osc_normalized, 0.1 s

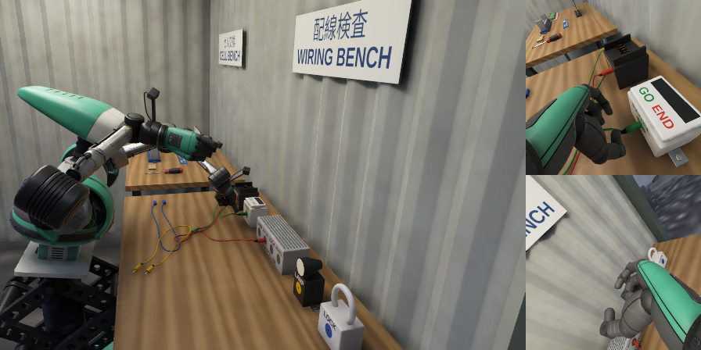R 445 -225 405, 92 34 -21, 33 -94 -8, 22, tips 16 20 107, 17 70 108, 7 44 74, -10 40 67, -21 39 60. L 591 96 55, 38 -1 -93, -3 -100 0, 16, tips 16 -25 107, 17 -67 108, 7 -44 69, -10 -41 61, -22 -40 55. Base. Camera 242 -1192 625, 32 90 -30, 95 -32 5

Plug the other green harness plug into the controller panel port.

[0.000, 0.000, 0.000, 0.000, 0.000, 0.000, 0.63, -0.003, -0.009, -0.002, 0.000, 0.000, 0.000, 0.000, 0.000, 0.000, 0.000, 0.000, 0.000, 0.000, 0.000, 0.000, -0.059, 0.106, 0.056, 0.000, -0.002, -0.028, 0.68, 0.000, 0.000, 0.000, 0.000, 0.000, 0.000, -0.001, 0.000, 0.010, 0.000, 0.005, 0.010, 0.000, 0.000, 0.000, 0.000, 0.000, 0.000]
